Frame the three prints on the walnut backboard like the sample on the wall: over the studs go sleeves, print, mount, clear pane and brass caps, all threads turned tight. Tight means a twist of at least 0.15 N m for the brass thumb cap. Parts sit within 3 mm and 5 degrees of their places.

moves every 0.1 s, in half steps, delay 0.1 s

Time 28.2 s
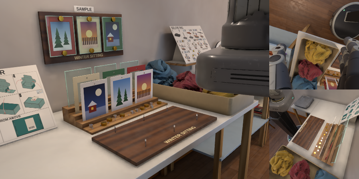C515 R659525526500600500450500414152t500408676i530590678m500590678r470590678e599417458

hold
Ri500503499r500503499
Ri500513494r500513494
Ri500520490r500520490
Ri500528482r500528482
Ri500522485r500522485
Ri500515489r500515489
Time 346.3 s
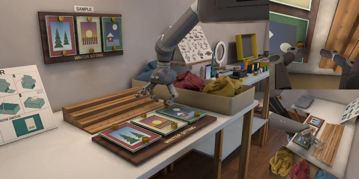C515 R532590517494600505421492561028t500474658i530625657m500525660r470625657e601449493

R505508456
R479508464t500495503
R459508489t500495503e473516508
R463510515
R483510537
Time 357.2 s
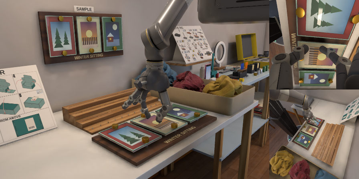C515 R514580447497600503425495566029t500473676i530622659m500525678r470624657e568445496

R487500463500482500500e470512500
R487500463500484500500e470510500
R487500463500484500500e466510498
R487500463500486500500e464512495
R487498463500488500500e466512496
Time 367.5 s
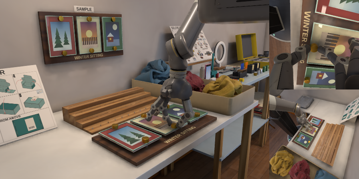C515 R536589453495600503422495562019t500478675i530601674m500520678r470606672e590448495

Rt500497499m500502499
Rt500498500
R500500500t500498500i500502499m500502500r500501499
Rm500501500
Ri500508495m500501500r500507495
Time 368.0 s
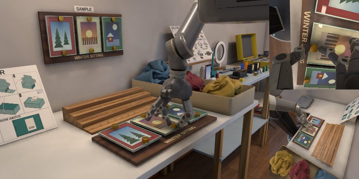C515 R536589453495600503422495563025t500474675i530603673m500523677r470602674e590448495

Rt500499500i500513491m500502500r500516489
R500498500t500498501i500513491m500502501r500515490
Ri500513490r500518486
Ri500510492r500510492
Ri500507494r500509492
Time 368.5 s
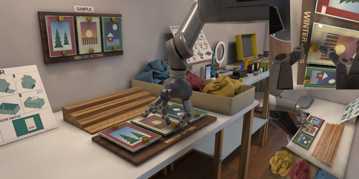C515 R536589453495600503422495563030t500473676i530620661m500525678r470618663e590448495

Rr500505496
R500498500i500502498r500505496
R500490500r500504496e506494498
R498482502500506500500e506490496
R493478508500524500500r500503497e506488496
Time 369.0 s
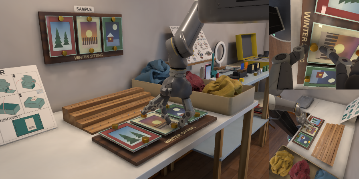C515 R535587453495600503424495564030t500472676i530624657m500525678r470622660e591446495

R485480513498544500500r500503497e508494497
R476488524496566500500e514508497
R472496530496584500500e514518499
R470500532496590500500e510520501
R470500532496590500500r500503497e506520500
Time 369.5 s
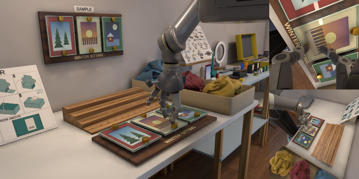C515 R529584460498600502480498598030t500472676i530624657m500525678r470621660e594448495

R470500532498590500500e502522500
R470500532498592498500e498518502
R470500532498592498500r500503497e492520501
R470500532500590498500e486512503
R470500532500590498500r500503497e482512505
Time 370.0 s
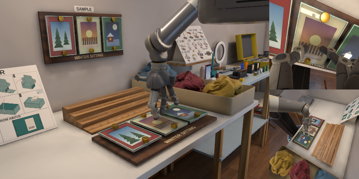C515 R521584469501600501564499577030t500472676i530624657m500525678r470619662e592453495

R468500532500590498500r500503497e482512505
R470502532500590498500r500503497e480508505
R470500532502590498500r500506494e474502504
R470498532502590496500e471498506
R472500530502588496500e470500504
